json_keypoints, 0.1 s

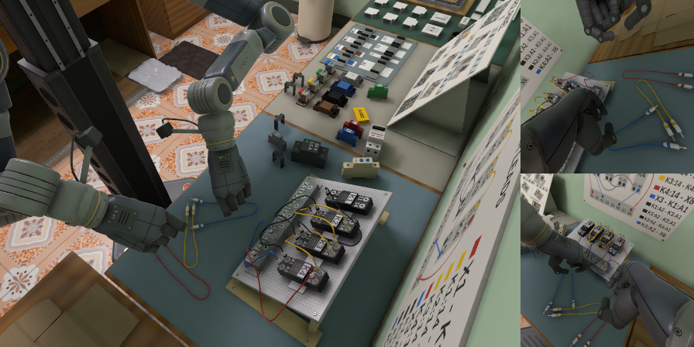R 399 -176 161, -9 35 -93, 97 26 1, 10, tips 17 30 106, 17 64 108, 7 44 74, -10 40 66, -21 39 60. L 427 -43 77, 2 0 -100, -74 67 -2, 7, tips 18 -31 107, 18 -63 108, 6 -44 74, -10 -40 66, -22 -39 60. Base. Camera 746 -315 734, -37 46 -80, 82 58 -5
{"right": {"points": [409.8, -217.6, 272.5, 385.2, -179.4, 160.5, 413.7, -171.8, 160.7], "thumb": [17.2, 29.6, 106.4], "index": [17.5, 64.4, 108.1], "middle": [6.6, 43.9, 74.2], "ring": [-9.8, 40.0, 66.2], "little": [-21.3, 39.1, 59.7]}, "left": {"points": [424.5, -43.5, 197.1, 417.3, -34.5, 76.9, 437.4, -52.5, 77.4], "thumb": [17.7, -31.2, 106.5], "index": [17.9, -62.7, 107.5], "middle": [6.2, -43.6, 74.5], "ring": [-9.6, -40.2, 65.8], "little": [-21.7, -39.3, 59.8]}, "base": [0.0, 0.0, 0.000]}

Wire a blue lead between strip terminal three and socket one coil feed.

{"right": {"points": [410.2, -217.2, 272.3, 385.2, -179.2, 160.3, 414.2, -171.4, 160.5], "index": [17.3, 65.0, 108.1], "middle": [6.5, 44.0, 74.2], "ring": [-9.8, 40.0, 65.7], "little": [-20.8, 39.2, 58.9]}, "left": {"points": [422.9, -45.9, 187.6, 413.4, -36.5, 67.6, 433.1, -54.5, 67.6], "thumb": [17.7, -31.0, 106.9], "index": [18.0, -62.2, 108.0], "middle": [6.2, -43.6, 74.6], "ring": [-9.6, -40.2, 66.7], "little": [-21.5, -39.4, 60.2]}, "base": [-0.1, 0.0, 0.000]}
